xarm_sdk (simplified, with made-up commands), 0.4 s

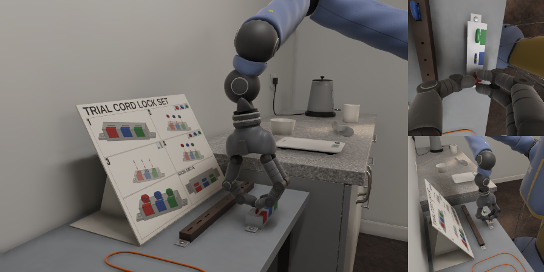R 455 194 44, -17 -5 -98, -95 -27 18, 0, tips 0 -12 158, 15 10 160, -15 10 160. Camera 47 806 334, 67 -72 -18, -73 -69 1
arm.set_servo_cartesian([454.9, 194.2, 44.3, 169.9, 0.2, -73.9])
arm.set_gripper_position(0)
arm.move_thumb(0.0, -12.3, 158.3)
arm.move_index(15.2, 10.1, 160.1)
arm.move_middle(-15.2, 10.1, 160.1)

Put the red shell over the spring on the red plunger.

arm.set_servo_cartesian([455.0, 193.9, 42.1, 169.9, 0.2, -73.9])
arm.move_thumb(0.0, -5.4, 153.8)
arm.move_index(15.2, 3.0, 155.3)
arm.move_middle(-15.2, 3.1, 155.3)
